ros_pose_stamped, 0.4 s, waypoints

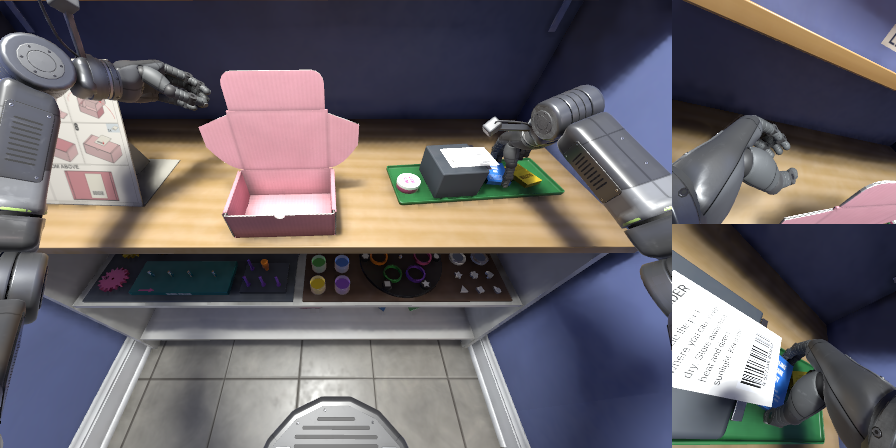R 674 -424 880, -2 -15 -99, 99 -17 0, 80, tips 15 1 125, 24 96 126, 7 96 125, -9 40 58, -21 40 53. L 688 280 1057, 20 -82 -54, -97 -23 0, 29, tips 15 -25 125, 21 -69 125, 4 -69 125, -12 -70 122, -27 -71 109. Base. Head 0 40. Camera 157 0 1266, 65 0 -76, 0 -100 0
right_pose: {position: {x: 0.6744, y: -0.4245, z: 0.8799}, orientation: {x: 0.763, y: 0.641, z: -0.059, w: 0.052}}
right_gripper: {position: 0.0799}
right_thumb: {thumb_x: 0.0149, thumb_y: 0.0009, thumb_z: 0.1250}
right_index: {index_x: 0.0241, index_y: 0.0956, index_z: 0.1257}
right_middle: {middle_x: 0.0066, middle_y: 0.0961, middle_z: 0.1254}
right_ring: {ring_x: -0.0094, ring_y: 0.0403, ring_z: 0.0582}
right_little: {little_x: -0.0211, little_y: 0.0395, little_z: 0.0532}
left_pose: {position: {x: 0.6885, y: 0.2801, z: 1.0567}, orientation: {x: 0.688, y: -0.545, z: 0.377, w: 0.295}}
left_gripper: {position: 0.0289}
left_thumb: {thumb_x: 0.0151, thumb_y: -0.0251, thumb_z: 0.1245}
left_index: {index_x: 0.0209, index_y: -0.0686, index_z: 0.1250}
left_middle: {middle_x: 0.0042, middle_y: -0.0693, middle_z: 0.1253}
left_ring: {ring_x: -0.0124, ring_y: -0.0695, ring_z: 0.1216}
left_little: {little_x: -0.0272, little_y: -0.0714, little_z: 0.1089}
base: {forward: 0.0000, left: 0.0000, turn_left: 0.000}
head: {pan: 0.002, tilt: 0.698}

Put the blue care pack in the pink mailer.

right_pose: {position: {x: 0.6713, y: -0.4411, z: 0.9619}, orientation: {x: 0.763, y: 0.642, z: -0.059, w: 0.052}}
right_gripper: {position: 0.0650}
right_thumb: {thumb_x: 0.0157, thumb_y: 0.0124, thumb_z: 0.1256}
right_index: {index_x: 0.0231, index_y: 0.0885, index_z: 0.1266}
right_middle: {middle_x: 0.0068, middle_y: 0.0909, middle_z: 0.1254}
right_ring: {ring_x: -0.0095, ring_y: 0.0404, ring_z: 0.0579}
right_little: {little_x: -0.0206, little_y: 0.0394, little_z: 0.0532}
left_pose: {position: {x: 0.6883, y: 0.2803, z: 1.0568}, orientation: {x: 0.685, y: -0.550, z: 0.376, w: 0.295}}
left_gripper: {position: 0.0291}
left_thumb: {thumb_x: 0.0152, thumb_y: -0.0247, thumb_z: 0.1246}
left_index: {index_x: 0.0209, index_y: -0.0679, index_z: 0.1250}
left_middle: {middle_x: 0.0042, middle_y: -0.0684, middle_z: 0.1250}
left_ring: {ring_x: -0.0124, ring_y: -0.0699, ring_z: 0.1216}
left_little: {little_x: -0.0272, little_y: -0.0712, little_z: 0.1089}
base: {forward: 0.0001, left: -0.0002, turn_left: 0.000}
